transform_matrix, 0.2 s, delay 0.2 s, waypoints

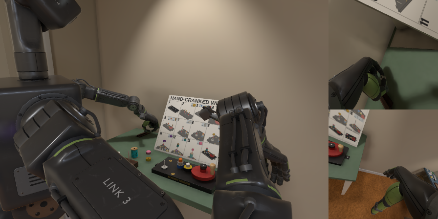R 433 -331 968, -1 0 -100, 100 1 -1, 96, tips 15 -12 123, 21 106 124, 4 106 125, -13 107 122, -28 104 102. L 568 442 832, 4 25 -97, -99 16 0, 1, tips 17 -34 106, 19 -57 108, 7 -44 66, -10 -42 59, -22 -41 54. Base. Camera 17 -589 1264, 52 82 -24, 85 -53 -1
right matrix: -0.006 1.000 -0.008 0.433 1.000 0.006 0.002 -0.331 0.002 -0.008 -1.000 0.968; gripper: 0.096; thumb: 0.015 -0.012 0.123; index: 0.021 0.106 0.124; middle: 0.004 0.106 0.125; ring: -0.013 0.107 0.122; little: -0.028 0.104 0.102
left matrix: -0.151 -0.988 0.041 0.568 -0.956 0.156 0.249 0.442 -0.253 -0.002 -0.968 0.832; gripper: 0.001; thumb: 0.017 -0.034 0.106; index: 0.019 -0.057 0.108; middle: 0.007 -0.044 0.066; ring: -0.010 -0.042 0.059; little: -0.022 -0.041 0.054
base: 0.000 0.000 0.000

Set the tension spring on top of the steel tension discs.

right matrix: -0.008 1.000 0.000 0.433 1.000 0.008 0.004 -0.331 0.004 0.000 -1.000 0.968
left matrix: -0.235 -0.970 0.062 0.528 -0.939 0.243 0.245 0.408 -0.253 -0.001 -0.968 0.836; gripper: 0.000; thumb: 0.018 -0.036 0.105; index: 0.019 -0.053 0.106; middle: 0.007 -0.044 0.067; ring: -0.010 -0.042 0.060; little: -0.021 -0.041 0.054
base: 0.000 0.000 -0.001
